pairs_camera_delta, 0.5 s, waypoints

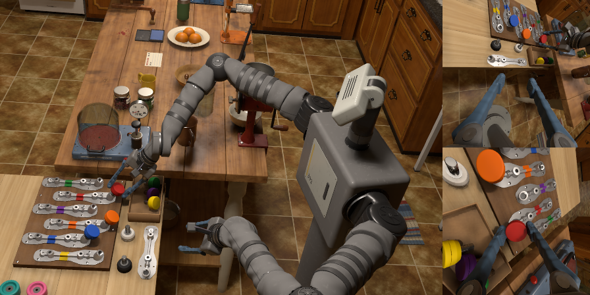R -362 144 1840, -65 62 44, -76 -59 -28, 46. L -97 272 1561, -58 18 79, 30 -86 42, 53. Camera 1346, 9 -76 -65

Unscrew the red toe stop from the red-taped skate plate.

R: position x=+0 y=-2 z=-3 rotation rx=-35.9 ry=+34.3 rz=+27.9 grip=+10 | L: position x=+0 y=+0 z=+0
